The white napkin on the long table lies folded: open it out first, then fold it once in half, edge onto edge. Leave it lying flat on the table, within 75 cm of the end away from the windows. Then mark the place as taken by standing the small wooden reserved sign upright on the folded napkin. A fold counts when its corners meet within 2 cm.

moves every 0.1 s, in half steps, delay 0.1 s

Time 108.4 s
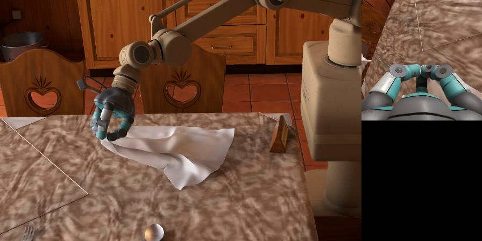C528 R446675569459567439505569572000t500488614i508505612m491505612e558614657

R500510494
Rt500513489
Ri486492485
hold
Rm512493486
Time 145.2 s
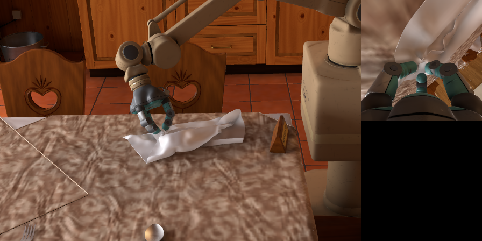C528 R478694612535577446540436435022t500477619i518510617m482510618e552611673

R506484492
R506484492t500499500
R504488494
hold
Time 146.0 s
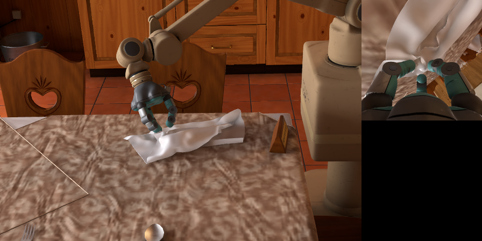C528 R479690610535577446540436435029t500475620i521512619m479512620e553609673

hold
hold
R503500497511500509500t500499500i501501500m499501500
R504500494522500516500i502501500m498501500
R506500492527500518500t500498500
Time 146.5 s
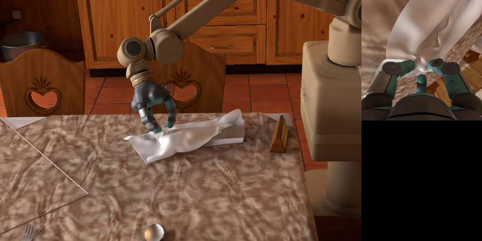C528 R479691610531581450543441431030t500474620i522513619m478513620e554608672

R504502492528500516500
R504504492528500516500t500498500i502501500m498501500
R506504492529500518500
R506504494529500518500t500498500i502501500m498501500
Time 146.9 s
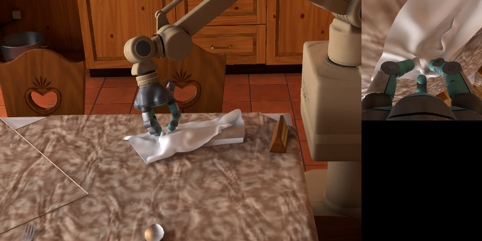C528 R480691608520593468549462421034t500472620i523514619m477514620e558603668

R504504494527500516500t500502500i499499500m502499500
R501504497516500509500t500503499i496498498m504498498
R501502502t500511495i487492492m513492492
R499500504t500517489i479488483m521488482
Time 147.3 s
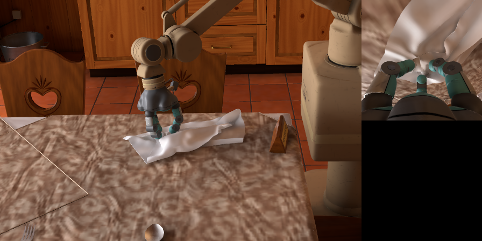C528 R480692607511598482552479417026t500476618i520512617m480511618e562600664

R499500504t500519486i478487479m523487478
R499500503t500512490i485491485m515491485
R497500503t500505497i492495493m508495494
R497500505
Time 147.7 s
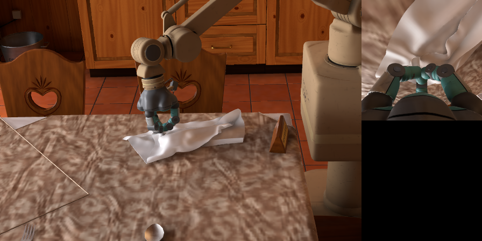C528 R480693608511598482552479417000t500489610i508505609m493504609e561600664

R499502504t500488510i511506511m489507511
R499502504t500492509i508505513m492505513
Rt500497507i506503511m494503511
Rt500501502i499499504m500500504
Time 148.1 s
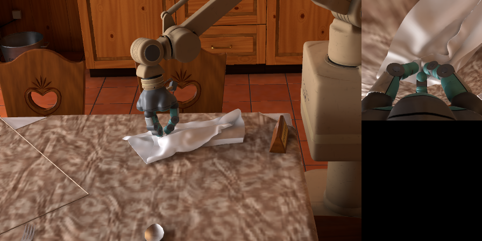C528 R479693609512598482552479417014t500481618i515509620m486508619e561600664

Rt500504500m503498500
Rt500505500
Ri497498499
Rt500505500
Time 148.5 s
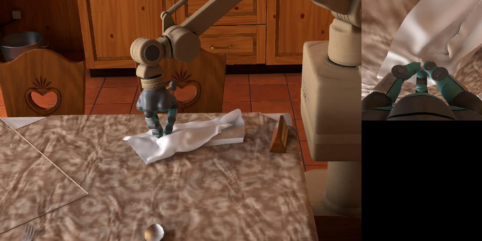C528 R479693609512598482552479417009t500486620i513508622m487507621e561600664

Rt500505499m501499500
Rt500505498
Rt500504498
Ri503502501m498501501
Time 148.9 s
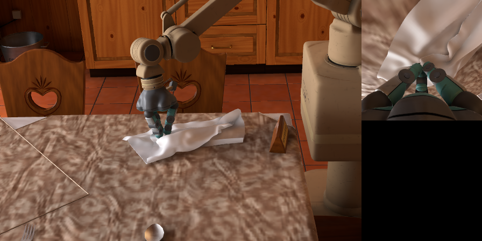C528 R479693609512598482552479417004t500491619i512507621m488507621e561600664

Rt500502499
hold
Rt500503498m498501501
Rt500502499i499500500m501500500
Rt500509494i486492491m514492491
Rt500516486i476486477m525486478
Rt500522479i471483466m529483467
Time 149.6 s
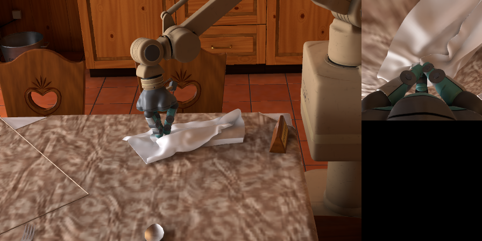C528 R479693609512598482552479417000t500494617i510506620m490506620e561600664

Rt500522478i472484465m528484467
Ri473484466
Ri473484466
Ri473484466
R500496500498502501500t500521479i473485468m526485470
R501488502493510498500t500514488i480488481m520489482
R503478503489516497500t500503498i492495494m508495494
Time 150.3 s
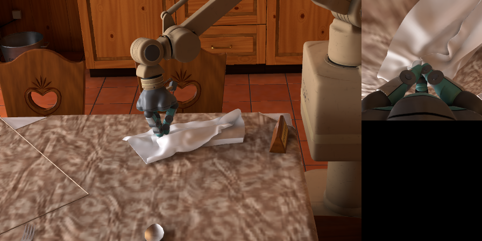C528 R479693609511598481550478416000t500494617i508505619m491505620e561599665

R506470504482522497500t500492502i503502501m498501501
R510466505480526496500t500494502i502501501
R515466506478528497500t500490503i504502502m496502502
R519466506478530497500t500496501i502501501m498501501
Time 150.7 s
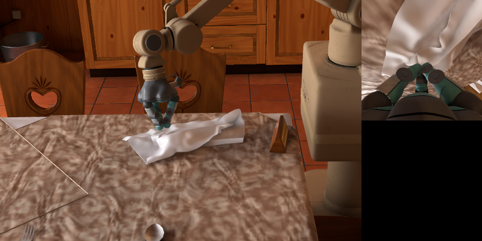C528 R480687610510595469537468413001t500490618i510506620m490506620e563594668

R523468507477530495500t500495500i505503502m495503502
R528472508475530496500t500499500i503502502m497502502
R532478508475530496500t500496500i505503503m495503503
R534484508477530495500t500494500i509505499m492505499
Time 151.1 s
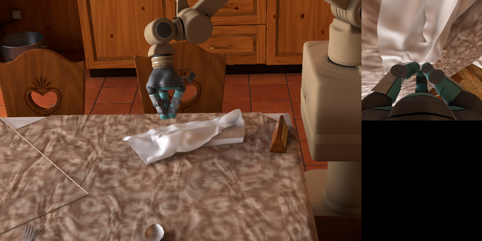C528 R485681611504588452516452414006t500484620i510506620m489506621e569584674

R535492505480530496500t500491500i511507499m489506499
R534500506480528496500t500489500i513507498m487507498
R527508506480524496500t500490500i513507499m487507499
R518514504484518497500i509505500
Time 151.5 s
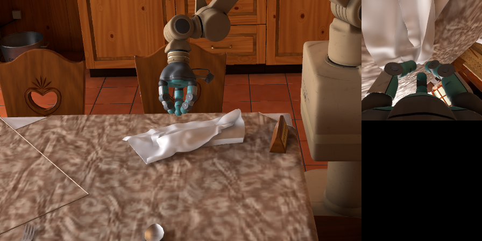C528 R493679612493577437494437423028t500474620i520512619m480512619e575577678

R509510501493510498500
hold
R500498500500500500500
hold
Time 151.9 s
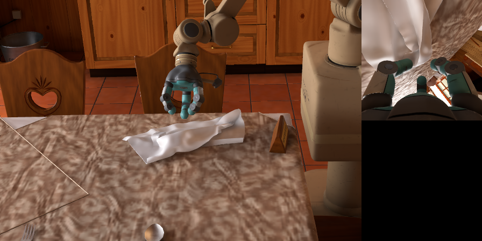C528 R495681613489574434488433427041t500469620i527515619m473516619e575577678

R500504500t500497500i502501500m498501500
R501516496t500496500i504502500m497502500
R499528490t500498500i502501500m498501500
R497534486t500496500i504502500m496502500
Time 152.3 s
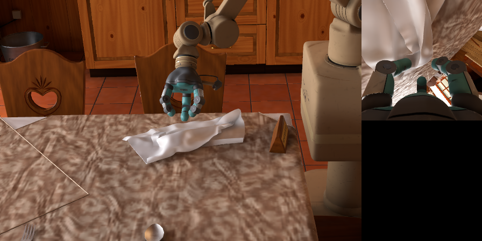C528 R495683612489574434488433427046t500466620i529517619m471517619e574578678

R497536484t500496500i504502500m496502500
R497530486
R497520486
R499510484t500499500
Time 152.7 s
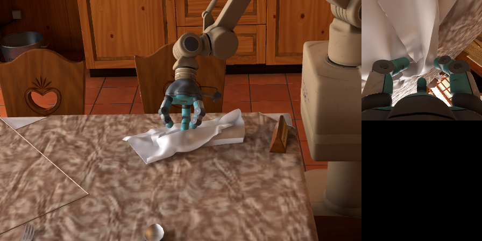C528 R494691608489574434488433427054t500462620i532519619m468519619e570583674

R499502479
R501498477
R500498475
R500500475
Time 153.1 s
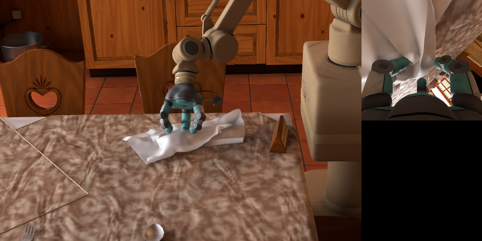C528 R494691604489574434488433427055t500462620i533519619m467519619e569584673

R499500479
hold
hold
hold
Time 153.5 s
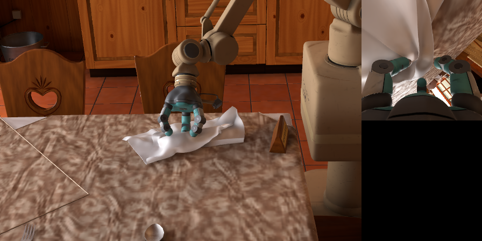C528 R494691601489574434488433427055t500462620i533519619m467519619e570585671

R500498500
R499498498
R497498491
R495498485
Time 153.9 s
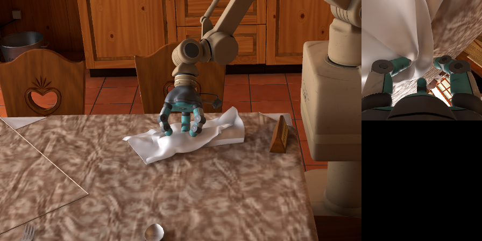C528 R494691600489574434488433427055t500462620i533519619m467519619e570585670

R494498483
R493498485
R495500491
hold
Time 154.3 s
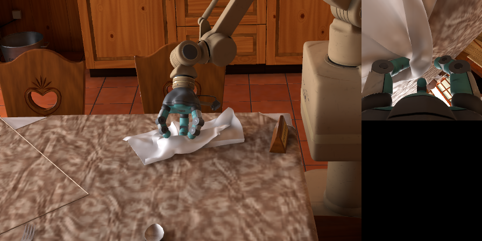C528 R492691597489574434488433427055t500462620i533519619m467519619e569587669

hold
R506498513
R510498524
R511498528
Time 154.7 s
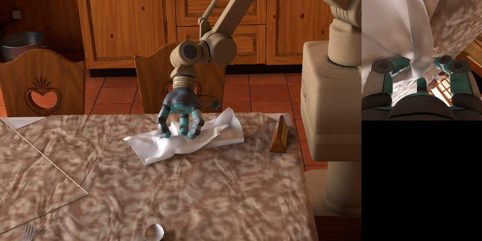C528 R493691598489574434488433427055t500462620i533519619m467519619e569586669

R510496528
R507484527
R504472524t500501500i499500500m501500500
R503470514509492501500t500503499i497498499m503498499
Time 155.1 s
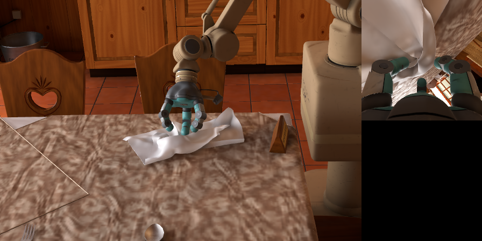C528 R495688604489574434488433427055t500462620i533519619m467519619e571583672

R500476506516486503500t500501500i499499500m501500500
R499476503520480504500t500502500i498499500m502499500
R499474503525478504500t500506498i493496497m507496497
R498474501527476504500t500502500i498499500m502499500
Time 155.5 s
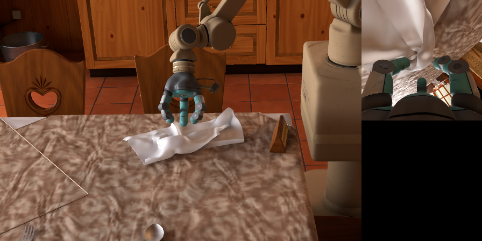C528 R494682606495583445501444417049t500465619i530517619m470517619e574579673

R497474499527476504500t500502500i498499500m502499500
R497472499527476506500t500507497i491495496m509495496
R497472497527476506500t500501501i500500501m500500501
R496472495527476506500t500501501i500500501m500500501
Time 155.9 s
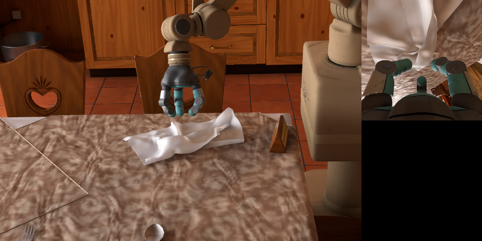C528 R494676606501592462518463409037t500470618i525514617m475514617e576578671

R494474494527476504500t500503499i496498499m503498499
R493474492525476504500t500500501i501501501m499501501
R490476491525476506500t500501500i499500500m501500500
R490478489527478506500t500506498i493496497m507496497
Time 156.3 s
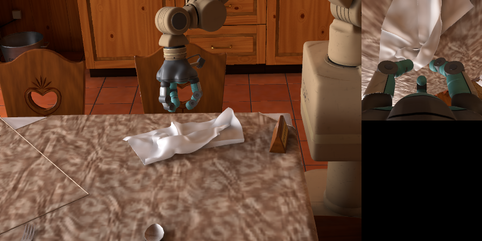C528 R492672605502598478534479408038t500470619i525514618m475514618e577580668

R491480486527478504500t500499500i501500501m499501501
R492484488522480503500t500504498i495497498m504497498
R492486490518482504500t500497501i504502502m496502502
Rt500498502
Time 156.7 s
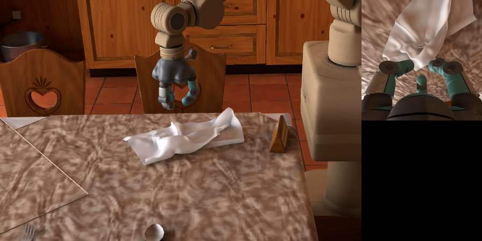C528 R490667602501600498550498414032t500473618i522513618m477513617e575584662

R499498498t500497502
R500498500500500500500
hold
R500500500500502500500
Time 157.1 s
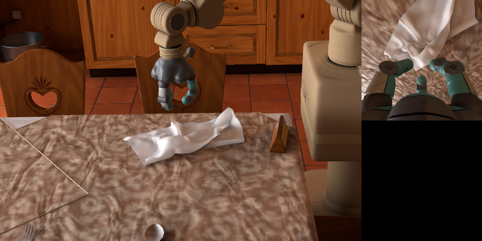C528 R490667601500600500551500414039t500470620i525515619m474515619e575585661

R496506501497510497500
R492510501493518492500
R487514500492526488500
R485516499491532486500
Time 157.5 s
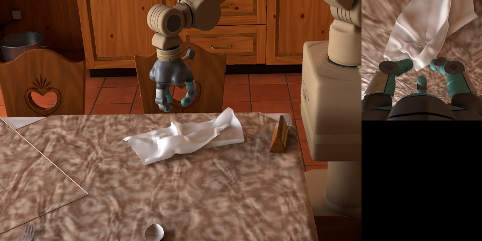C528 R489669601504600496543495410039t500470620i526515619m474515619e574586662

R485518499489532487500
R485520499489532487500
R485520501489534485500
R487520498489534485500
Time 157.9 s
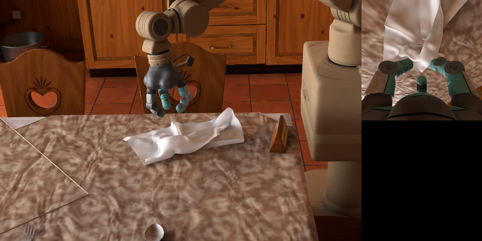C528 R485673601512598487519485403039t500470620i526515619m474515619e569592662

R487520500487534487500
R487520500487534487500
R489520499489532485500
R489520499489532485500
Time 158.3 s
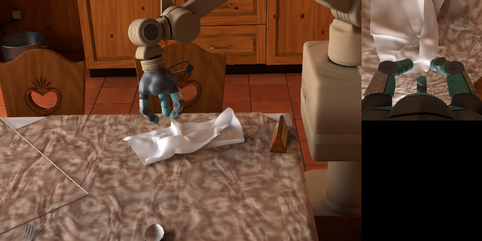C528 R483677601518595475491476403039t500470620i526515619m474515619e565596664

R490520501489534487500
R492522501489534487500
R494524500489534485500
R494522500489534485500
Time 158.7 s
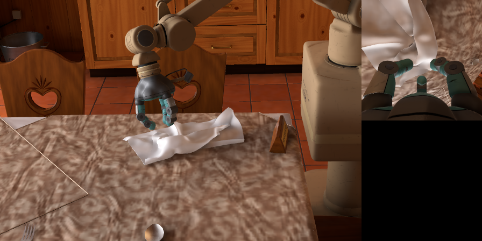C528 R481682600520591463465471411039t500470620i526515619m474515619e561599666

R494522500489532487500
R494522500489532487500
R496522501489532487500
R499520503490528489500
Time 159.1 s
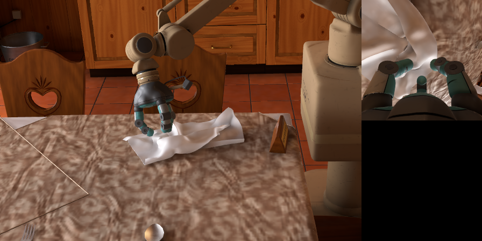C528 R479687600519585451441470425039t500470620i526515619m474515619e559601668

R500516500492522490500
R500512500494518494500
R501514502497510497500
R501516502
